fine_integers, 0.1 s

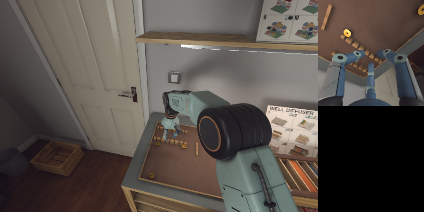R 543 279 993, -1 0 -100, -17 99 0, 34, tips 0 -25 147, 21 12 147, -22 12 147. Base. Camera 55 229 1573, 78 18 -60, 22 -98 0
54276,27920,99264,2625,-31241,19,3356,0,-2497,14657,2110,1233,14657,-2166,1236,14654,0,0,0

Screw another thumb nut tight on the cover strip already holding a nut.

55074,32259,97766,6290,-30791,-121,3391,0,-2518,14666,2136,1254,14667,-2158,1257,14664,0,-3,0
